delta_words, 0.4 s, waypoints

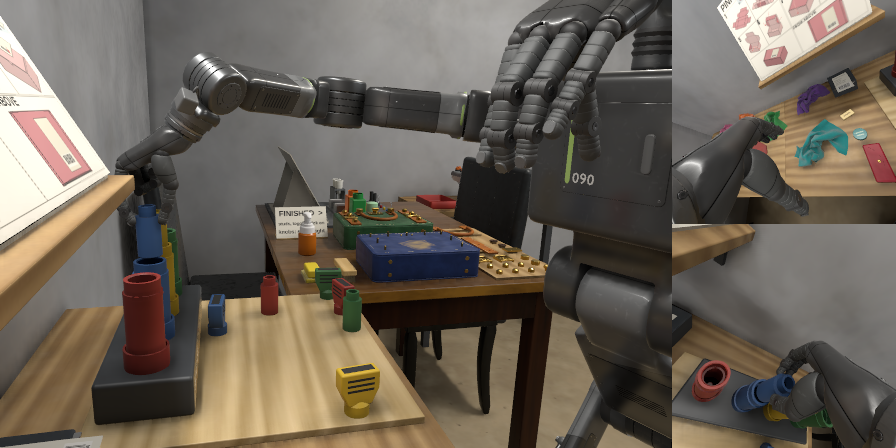R -280 167 757, 0 100 0, -100 0 -5, 28, tips 16 25 124, 24 67 125, 7 69 126, -10 43 56, -22 42 51. L 162 28 398, 0 100 0, 84 0 55, 96, tips 15 12 123, 21 -106 124, 4 -106 125, -13 -107 122, -28 -104 102. Base. Camera 434, 0 22 97, 100 -2 0

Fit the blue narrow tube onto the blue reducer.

R down 2 away 1 tipaway 0 close 15t502529490i498487496m499484494r500500500l501499501 L away 1 tipaway 0 B500500500
